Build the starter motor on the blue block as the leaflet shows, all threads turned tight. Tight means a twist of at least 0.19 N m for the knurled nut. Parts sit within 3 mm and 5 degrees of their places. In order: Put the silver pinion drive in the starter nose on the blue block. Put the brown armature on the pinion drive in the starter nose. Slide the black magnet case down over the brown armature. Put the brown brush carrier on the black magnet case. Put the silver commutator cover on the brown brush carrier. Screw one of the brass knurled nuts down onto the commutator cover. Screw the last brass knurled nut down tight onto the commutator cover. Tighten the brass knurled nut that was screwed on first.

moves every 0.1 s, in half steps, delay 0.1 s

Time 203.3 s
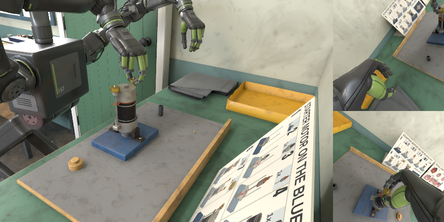C529 R478558406500600500571500430015t515532624i525561626m506564626r490542557l478541552e403508367 L524548484500600500444500583032t515477625i524430625m506429625r490460566l478461559e460523554

R497498497500592500500e541474584
R497498497500558500500
hold
hold
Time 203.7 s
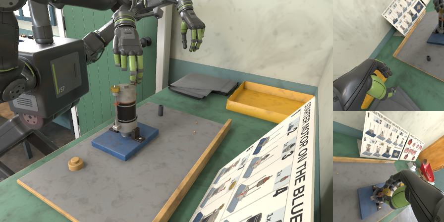C529 R478558406500600500525500403015t515532624i525561626m506564626r490542556l478542551e411502383 L524548484500600500444500583032t515477625i524430625m506429625r490460566l478461559e460523554

R494498499500492500500t503517494i498491497m500490496
R494498499500478500500t501506498i499497499m500497499
R494498499500446500500t499499500i500501500m500501500
R494498499502416500500t499497500i500503500m500504500e462522425
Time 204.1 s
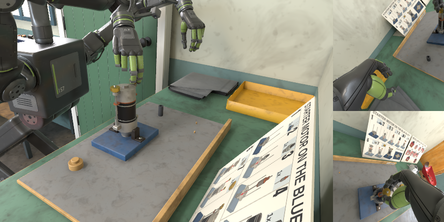C529 R478558406500600499536500407017t516531624i525562626m506564626r490542556l478542551e410502382 L524548484500600500444500583032t515477625i524430625m506429625r490460566l478461559e460523554

R494498499502402500500t498495500i500504500m500505500
R496498499500400498500t499495500i499506500m500506500r500500503l501498502
R498498500500400498500i498504499m500502500r500499504l501497503e469558414
R498496500500402500500t500499500i499502499r500498507l500498505
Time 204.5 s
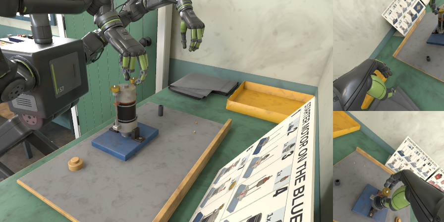C529 R477559406499600500589500454028t515526624i525568626m506570626r490542558l479540552e403510364 L524548484501600500444500583032t515477625i524430625m506429625r490460566l478461559e460523554

R496496499500402500500m500498499
R497498497500402498500i500499500r500499505l501500503e493570443
R497498495500402498500r500500502l501500502
R497498497500400500500r500500502
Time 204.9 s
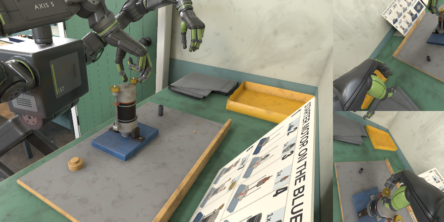C529 R477558406499600500597501525028t515525624i524569625m506568625r490540565l479539557e399524349 L524548484501600500444500583032t515477625i524430625m506429625r490460566l478461559e460523554

R499500498500400500500l500500502e535548484
R500500498500400498500
R500498500499400498500
R498498500498402500500e566520524
